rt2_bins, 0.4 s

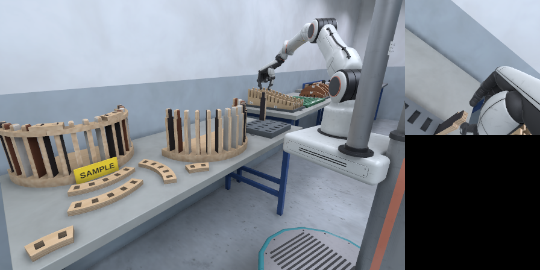R 773 -310 245, 2 0 -100, 97 26 2, 24, tips 21 35 176, 21 99 178, 9 61 105, -14 57 93, -30 56 85. Base. Camera -341 849 402, 83 -47 -31, -50 -87 -2

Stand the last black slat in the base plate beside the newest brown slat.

0 130 128 110 128 128 128 226 128 130 128 128 126 128 128 129 128 128 128 129 127 127 128 128 128 128
